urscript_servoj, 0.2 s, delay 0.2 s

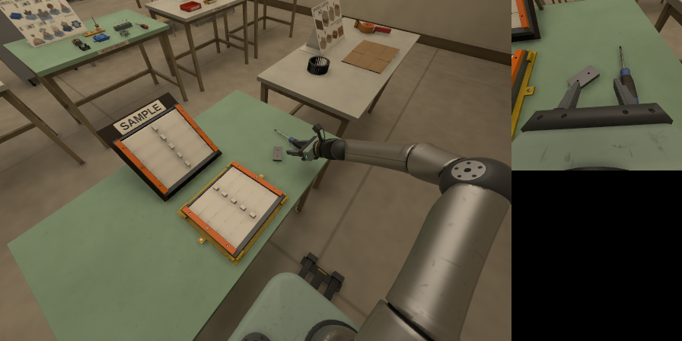R joints 2 64 46 91 43 18 66, 555 451 64, 5 82 -57, 100 -4 2, 62. Torso joints 530. Base. Camera -11 197 712, 45 38 -81, 64 -77 0
servoj([0.0339, 1.1188, 0.7956, 1.5800, 0.7518, 0.3074, 1.1576])
rq_move(110)
set_torso([0.530])
set_base([0.000, 0.000, 0.0000])

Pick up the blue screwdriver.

servoj([0.0551, 1.2699, 0.8200, 1.3414, 0.7247, 0.4463, 1.1371])
